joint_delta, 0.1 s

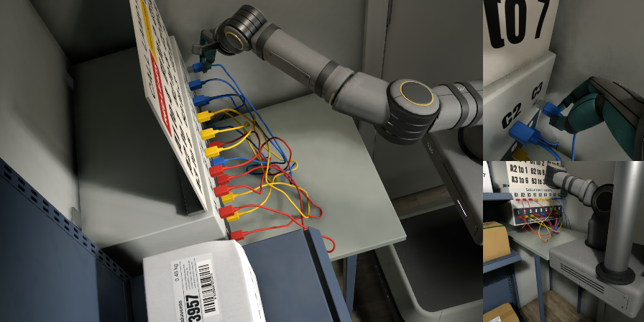R joints 163 -69 87 67 67 56 45, 610 -287 1101, 44 0 -90, 3 -100 1, 5, tips 13 27 105, 13 51 105, 6 37 54. Torso joints 579. Base. Camera 565 491 1883, 2 -54 -84, -96 22 -17

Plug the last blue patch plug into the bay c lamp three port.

R507517526482466491518495t500506499i501494498m500500500 B500500500
